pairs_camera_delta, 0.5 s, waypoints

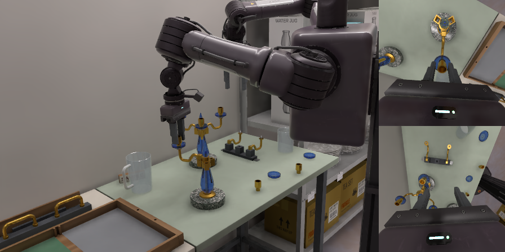R 180 -154 1510, 6 95 30, 82 12 -56, 62. L -36 41 1280, 9 95 30, -50 30 -81, 31. Base. Camera 638, -6 -95 -30

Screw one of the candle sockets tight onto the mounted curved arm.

L: position x=+0 y=+0 z=+0 rotation rx=+0.0 ry=+2.0 rz=+0.6 grip=-16 | base forward=+0 left=+0 turn_left=+0.0
